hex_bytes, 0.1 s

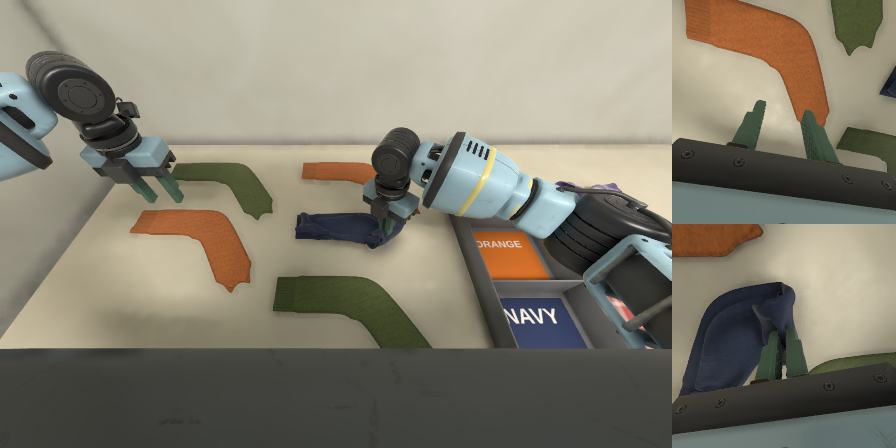R 120 486 341, 7 99 -9, 70 -11 -71, 7. L -343 362 334, 0 100 1, 100 0 1, 43. Base. Head 0 54. Camera 1346, 0 81 59, 100 0 0

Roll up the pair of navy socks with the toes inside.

8017E97FD7DF80C7E5EFB8008008008008008009B6800800800800800
